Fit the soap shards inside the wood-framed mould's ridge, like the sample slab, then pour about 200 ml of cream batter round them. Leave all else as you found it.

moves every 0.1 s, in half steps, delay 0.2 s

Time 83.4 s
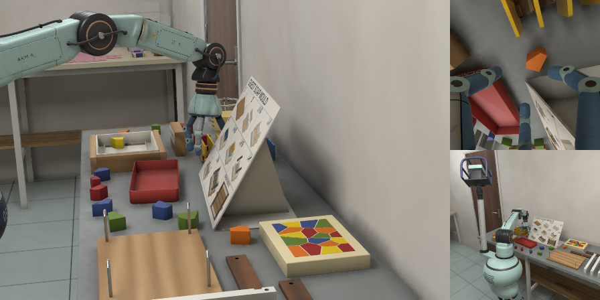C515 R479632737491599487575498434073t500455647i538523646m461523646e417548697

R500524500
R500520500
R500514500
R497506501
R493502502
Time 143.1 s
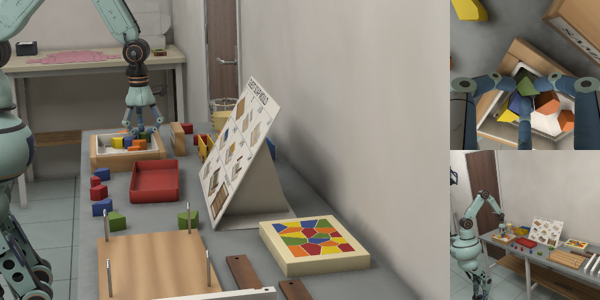C515 R432635800502600500523500403028t500478632i519511632m481511633e383500801

Rt500505500i496498500m504497500
hold
Ri496498500m504497500
Rt500504500i496498500m505498500
Rt500500499i498499498m503499498
Rt500502498i495497497m506497496
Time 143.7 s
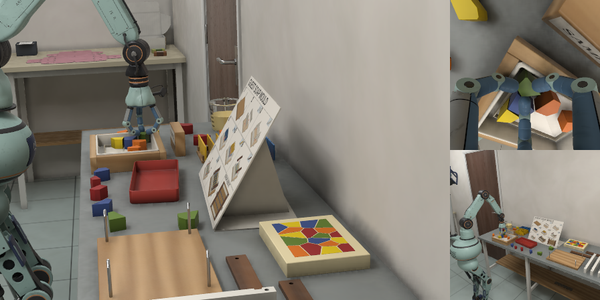C515 R432635800502600500523500403021t500482633i517510633m483509633e383500801

Ri495497496
Rt500503498
hold
R500496500m505498497
R500492500
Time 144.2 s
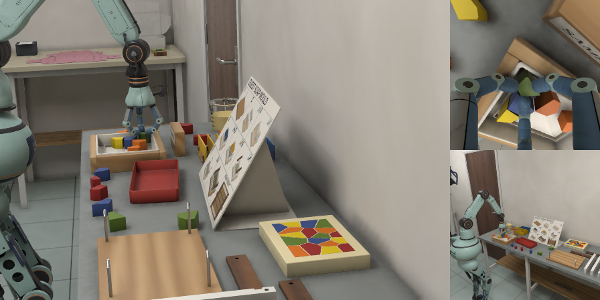C515 R432635799502600500523500403021t500481632i516510633m484508633e383500801

R500484500
R500478500
R500470500
R500468500
R500466500
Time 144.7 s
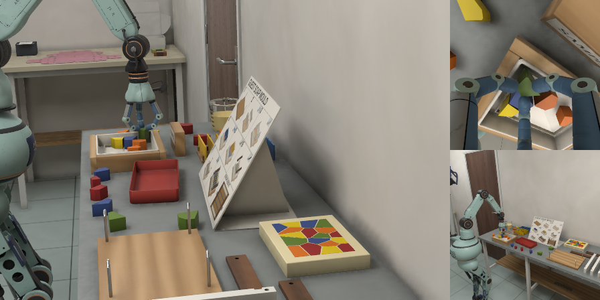C515 R432631800502600500523500403021t500481632i516510633m484508633e381498801

R502470501
R500484500
hold
R500500500
hold
